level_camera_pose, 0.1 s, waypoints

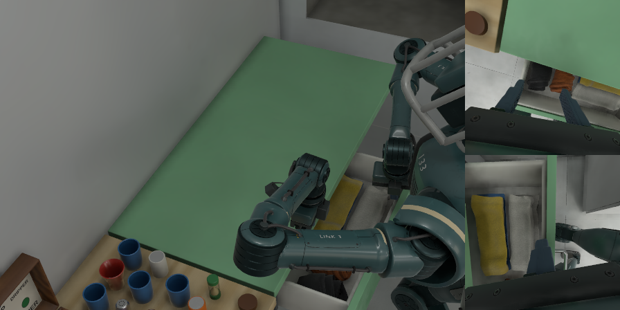R 304 1387 1289, 7 96 26, 97 0 -25, 0. L 63 1295 1099, -8 100 3, 38 0 92, 64. Base. Camera 2174, -6 68 73, 100 8 0
R576847572507596526597500475000 L516824525492600503538500592064 B500500500

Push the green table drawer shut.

R578847570510596527595499467000
